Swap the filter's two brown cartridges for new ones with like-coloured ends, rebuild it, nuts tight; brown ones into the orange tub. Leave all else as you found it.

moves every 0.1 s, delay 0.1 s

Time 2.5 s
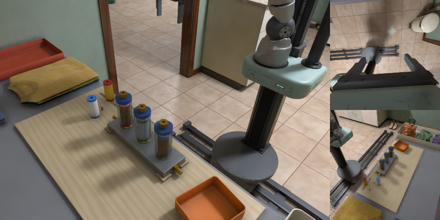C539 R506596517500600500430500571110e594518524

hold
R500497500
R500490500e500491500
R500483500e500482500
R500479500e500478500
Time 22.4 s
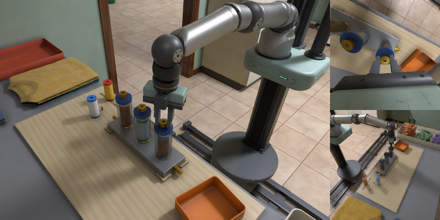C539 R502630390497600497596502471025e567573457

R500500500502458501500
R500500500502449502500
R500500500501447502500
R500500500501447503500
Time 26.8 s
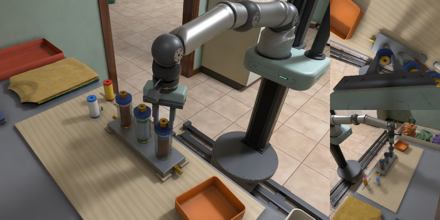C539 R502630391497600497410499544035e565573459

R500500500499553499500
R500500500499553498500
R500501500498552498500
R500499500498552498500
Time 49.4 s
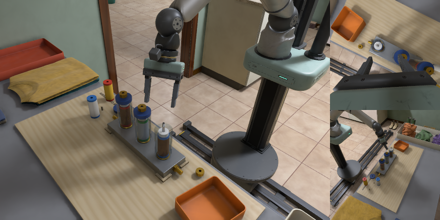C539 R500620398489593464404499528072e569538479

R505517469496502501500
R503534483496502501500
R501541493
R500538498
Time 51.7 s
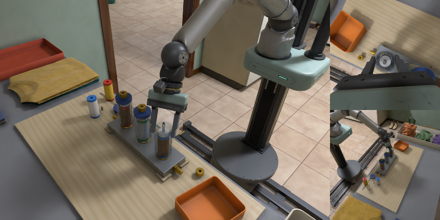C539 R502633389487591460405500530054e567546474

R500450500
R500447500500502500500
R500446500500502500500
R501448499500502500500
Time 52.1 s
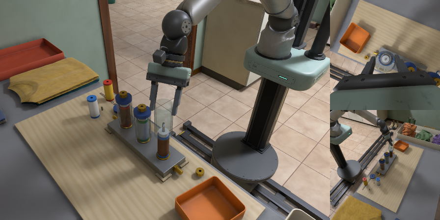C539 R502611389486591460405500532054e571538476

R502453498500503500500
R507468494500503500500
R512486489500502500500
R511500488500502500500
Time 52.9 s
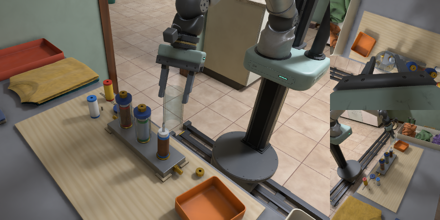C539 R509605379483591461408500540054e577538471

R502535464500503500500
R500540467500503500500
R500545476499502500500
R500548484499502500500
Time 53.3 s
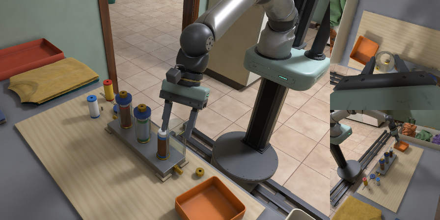C539 R510622366482591462410500543054e575554459

R500550490500503500500
R499547495
R500542498
R500530500499501500500
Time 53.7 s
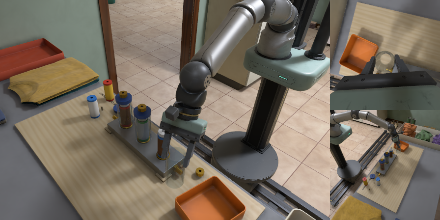C539 R510643363481591463411500546054e573565455

R500518500
R500507501500500500500
hold
hold
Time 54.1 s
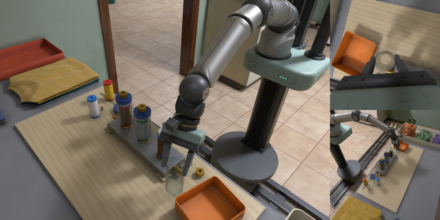C539 R510648363481590462411500546054e573567454

R500500500500500500518
hold
hold
hold
R500493500
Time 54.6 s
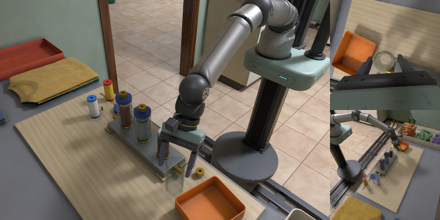C539 R510648363481590462411500546072e573567454

R500480500
R499470505502500500500
R496471515504500498500
R492474527506500497475
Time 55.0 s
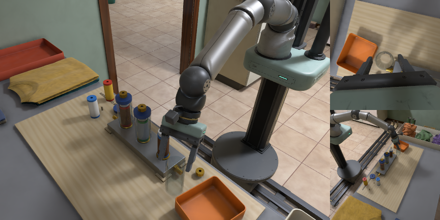C539 R510639365481591464411500546072e573562456

R489475539508500495500
R488477544510500495500
R488481545510500495500
R490492537509500495500
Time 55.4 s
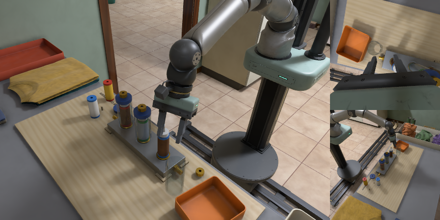C539 R504627384488597477411500546047e571554463

R493508524507500496500
R497521511505500497500
R499527504
R500524501
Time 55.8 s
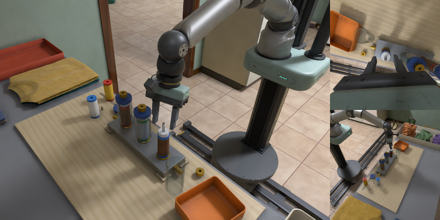C539 R502634390492598484411500546047e568557464

R500515500
R500506499
hold
hold
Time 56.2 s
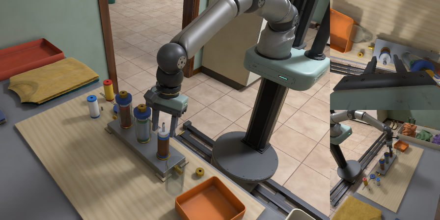C539 R502638390492598484411500546047e567559463

R500500500500500500475
hold
hold
hold
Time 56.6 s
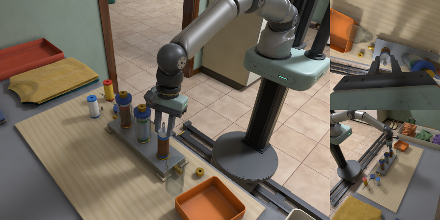C539 R502638390492598484411500546029e567559463

hold
R500500500500500500491
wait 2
R500484500
R500468500
R501456502500502500500
R502455504501504500500
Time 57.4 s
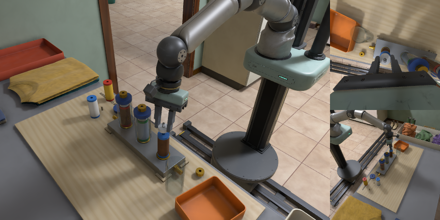C539 R502629391492598484411500546029e569554465

R504465510500505500500
R506483517500507500500
R508507524500508500500e513472510
R510526528500507500500e513475509
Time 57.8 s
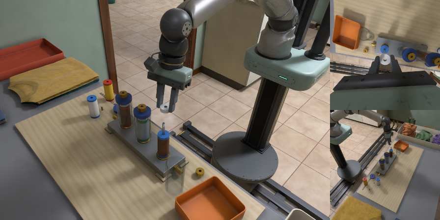C539 R504617396490598485416500554029e573543469

R510539528501507500500
R508545525501508500500
R507549518500508500500
R505551514500507500500
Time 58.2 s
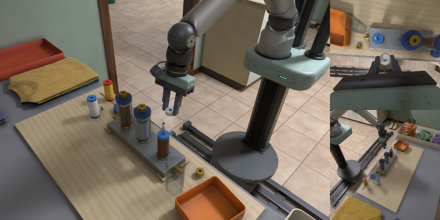C539 R508635407489598487423500564029e575540470

R503553509500507500500
R502552505500507500500
R501548502500506500500
R500543500500504500500
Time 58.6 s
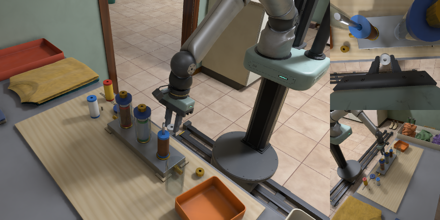C539 R509658411488599488430500572029e572549465

R500531500500502500500
R500518500
R500507500
hold
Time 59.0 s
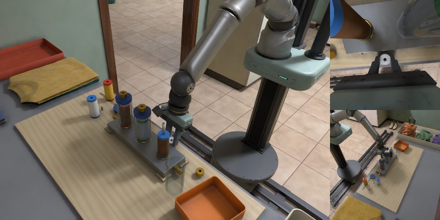C539 R509670411487599489432500573029e570555463

hold
R500500500500500500518
hold
hold
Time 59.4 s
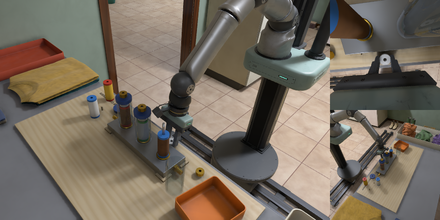C539 R509670411487599489432500573047e570555463

hold
R500497500
R499484499
R499469498499500501506
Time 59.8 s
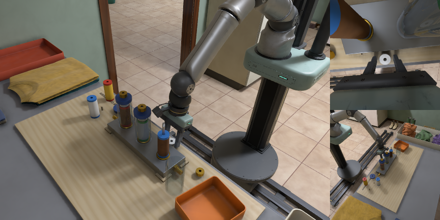C539 R509665411487598488432500573051e571553464

R498456495498500502500
R496449490496500504500
R494449484494500507500
R492451478492500510500
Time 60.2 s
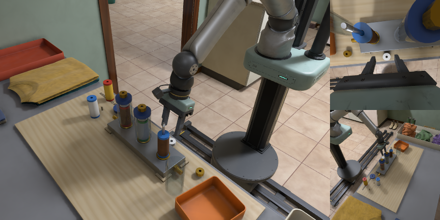C539 R507643405479596481432500573053e576542468

R489454471491500511500
R487458468490500511500
R488469469490500510500
R490483474491500510500
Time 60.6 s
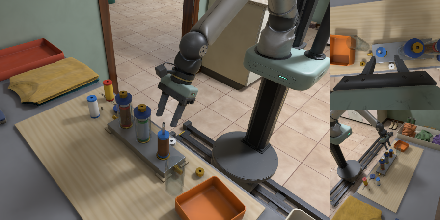C539 R503628394466589469432500574053e581537468

R494508485492500509500
R498531495494500506500
R499538500497500503500
R499534500
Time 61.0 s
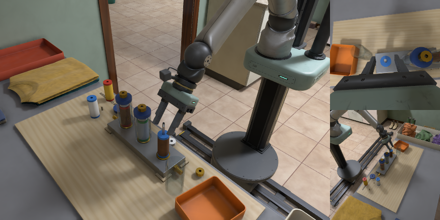C539 R501638390458582461432500574053e580541465

R501521500
R501510501
R500503500
hold
